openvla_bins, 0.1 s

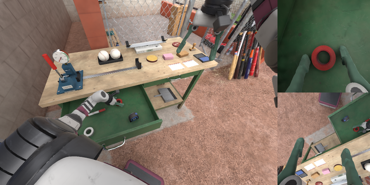R 208 -147 372, 0 64 77, -90 -34 29, 100. L -168 76 833, 39 25 89, 70 55 -46, 80. Camera 708, 0 -64 -76

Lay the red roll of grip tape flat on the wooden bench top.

128 128 128 128 128 128 255 128 128 128 128 128 128 112
